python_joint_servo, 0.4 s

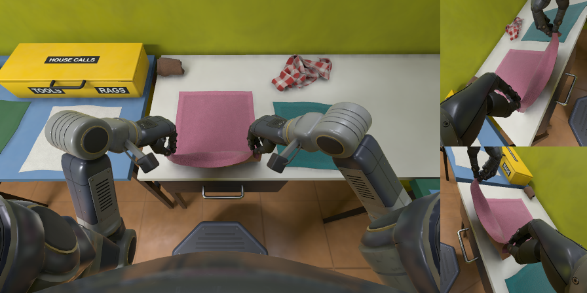R joints 65 39 -84 135 44 -91 14, 338 -102 925, -4 3 -100, 78 62 -1, 0, tips 20 47 121, 21 60 127, 4 53 124, -13 49 122, -27 51 109. L joints 44 11 -45 137 29 -110 -12, 337 135 927, -4 -3 -100, -83 55 2, 0, tips 16 -40 125, 22 -53 126, 8 -52 126, -13 -47 122, -28 -49 110. Torso joints 558. Base. Head 0 62. Camera 96 -1 1400, 47 0 -88, 0 -100 0
right.servo_j([1.132, 0.676, -1.463, 2.360, 0.769, -1.592, 0.243])
right.gripper.move(0.000)
right.move_thumb(0.020, 0.047, 0.121)
right.move_index(0.021, 0.060, 0.127)
right.move_middle(0.004, 0.053, 0.124)
right.move_ring(-0.013, 0.049, 0.122)
right.move_little(-0.027, 0.051, 0.109)
left.servo_j([0.771, 0.184, -0.778, 2.394, 0.507, -1.921, -0.211])
left.gripper.move(0.000)
left.move_thumb(0.016, -0.040, 0.125)
left.move_index(0.022, -0.053, 0.126)
left.move_middle(0.008, -0.052, 0.126)
left.move_ring(-0.013, -0.047, 0.122)
left.move_little(-0.028, -0.049, 0.110)
torso.move(0.558)
base.move(0.000, 0.000, 0.000)
head.move(-0.001, 1.083)

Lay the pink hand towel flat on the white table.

right.servo_j([0.949, 0.738, -1.339, 2.177, 0.894, -1.692, 0.324])
right.move_thumb(0.021, 0.077, 0.102)
right.move_index(0.019, 0.033, 0.114)
right.move_middle(0.005, 0.044, 0.120)
left.servo_j([0.710, 0.362, -0.837, 2.226, 0.561, -2.005, 0.033])
left.move_thumb(0.021, -0.082, 0.100)
left.move_index(0.019, -0.026, 0.113)
left.move_middle(0.005, -0.039, 0.119)
head.move(-0.001, 1.081)
